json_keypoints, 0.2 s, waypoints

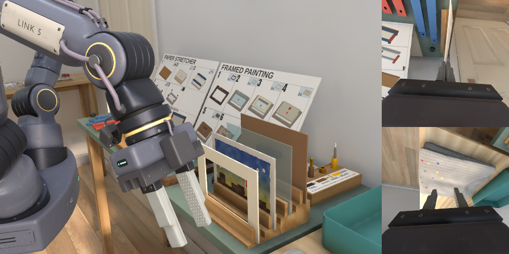R 415 -576 185, 29 -31 -91, 73 69 0, 42. L 335 730 191, 42 19 -89, -37 93 2, 0. Base. Camera 364 -966 440, 15 94 -31, 98 -17 -5
{"right": {"points": [380.2, -538.6, 293.3, 392.7, -596.8, 184.6, 437.6, -554.4, 184.6]}, "left": {"points": [284.6, 707.2, 298.0, 331.0, 739.1, 191.5, 338.4, 720.3, 191.1]}, "base": [0.0, 0.0, 0.000]}

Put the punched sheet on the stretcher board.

{"right": {"points": [380.2, -538.7, 293.3, 392.6, -596.9, 184.6, 437.5, -554.5, 184.6]}, "left": {"points": [284.3, 706.9, 315.1, 330.7, 738.8, 208.6, 338.1, 720.2, 208.1]}}
